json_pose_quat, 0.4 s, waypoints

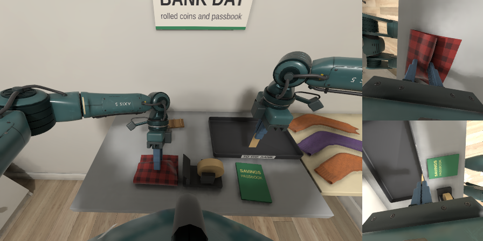R 432 -223 917, 0 -1 -100, -100 0 0, 1. L 383 91 809, -56 0 -83, 83 -1 -56, 27. Base. Camera 111 3 1271, 72 3 -69, 4 -100 0
{"right": {"position": [0.432, -0.223, 0.917], "rotation": [0.003, 0.707, -0.707, 0.001], "gripper": 0.001}, "left": {"position": [0.383, 0.091, 0.809], "rotation": [0.204, -0.681, -0.672, 0.207], "gripper": 0.027}, "base": [0.000, 0.000, 0.000]}

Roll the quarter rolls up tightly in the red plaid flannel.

{"right": {"rotation": [0.003, 0.707, -0.707, 0.000], "gripper": 0.000}, "left": {"position": [0.404, 0.091, 0.812], "rotation": [0.076, -0.708, -0.698, 0.077]}}
